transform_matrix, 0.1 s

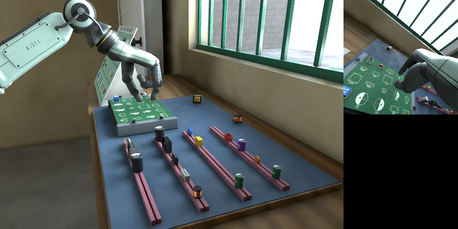R 613 174 90, 12 3 -99, 99 2 12, 10, tips 19 35 148, 21 77 150, 8 52 89, -13 48 79. Base. Camera 551 -527 291, 18 92 -35, 98 -19 -2
matrix: -0.018 0.992 0.124 0.613 1.000 0.015 0.028 0.174 0.025 0.125 -0.992 0.090; gripper: 0.010; thumb: 0.019 0.035 0.148; index: 0.021 0.077 0.150; middle: 0.008 0.052 0.089; ring: -0.013 0.048 0.079
base: 0.000 0.000 0.000

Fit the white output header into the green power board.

matrix: -0.017 0.994 0.108 0.597 1.000 0.015 0.019 0.126 0.018 0.108 -0.994 0.089; thumb: 0.020 0.036 0.148
